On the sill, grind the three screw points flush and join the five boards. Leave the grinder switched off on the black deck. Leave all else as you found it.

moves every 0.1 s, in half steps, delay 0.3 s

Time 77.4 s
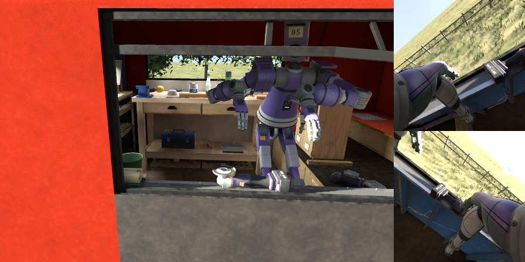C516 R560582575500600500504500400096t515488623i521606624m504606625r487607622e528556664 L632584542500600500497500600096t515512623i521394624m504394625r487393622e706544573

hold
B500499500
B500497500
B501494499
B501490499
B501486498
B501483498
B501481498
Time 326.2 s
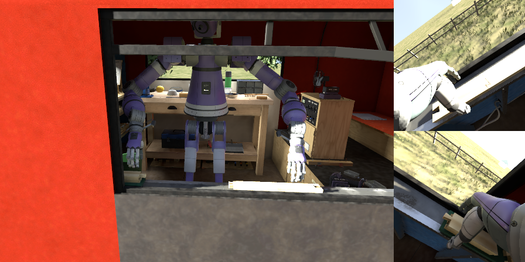C516 R430616530506600500496500400085t515497625i521596626m504597626r488597622e405543622 L607623518494600502510498600072t515494625i521406626m504409625r488411621e622538603

R474514496499500497500 L403466517498498495500i500503500
R476516495500500496500 L421472514
R484516496 L442482511499498497500
R494516500500500500500 L465490507
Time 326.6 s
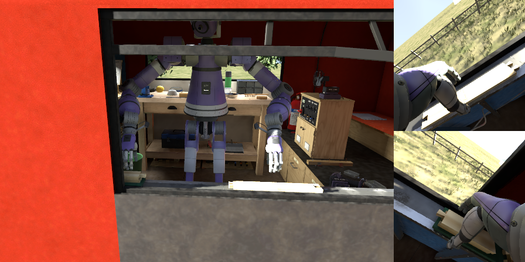C516 R424618529509600499496500400085t515497625i521596626m504597626r488597622e404541621 L583615522498600501507499600068t515494625i521410625m504412625r488411621e620543609

R502512501 L483496504
hold
R500500500
hold
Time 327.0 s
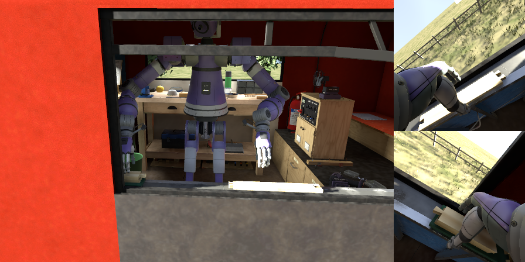C516 R421621529511599499496500400085t515497625i521596626m504597626r488597622e404541619 L573611524500600500506500600068t515494625i521412625m504412625r488411621e616548610

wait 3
R499504497494500500500
R498510495487500501500
R497516492480500503500
R497522492476500501500
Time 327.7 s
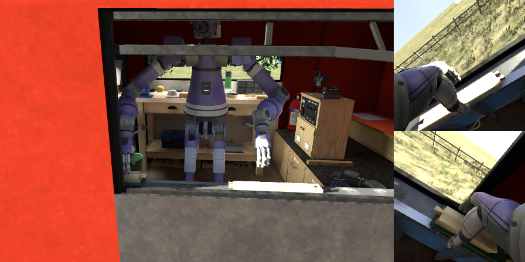C516 R421622529510599499496500400085t515497625i521596626m504597626r488597622e404541619 L573611524500600500506500600068t515494625i521412625m504412625r488411621e616548610

R499530493478500500500
R497532497487500501500
R500528500
R500522500
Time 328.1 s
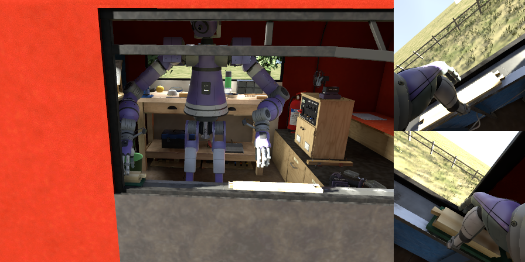C516 R421625527510599486496486401085t515497625i521596626m504597626r488597622e407545622 L573611524500600500506500600068t515494625i521412625m504412625r488411621e616548610

hold
R500504500
hold
hold
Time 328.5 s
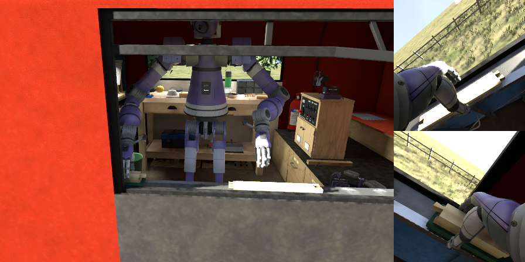C516 R420630526510598480497480402085t515497625i521596626m504597626r488597622e410548621 L573611524500600500506500600068t515494625i521412625m504412625r488411621e616548610

R501496498511498500500t500502500i500498500m500498500r500498500
R500490500524494499500t500504500i500496500m500496500r500496500
R498486499529494499500t500504500i500496500
R499490504526494500500t500504500i500496500m500496500r500496500
R501494503518496499500t500504500i500496500m500496500r500496500 L500500500
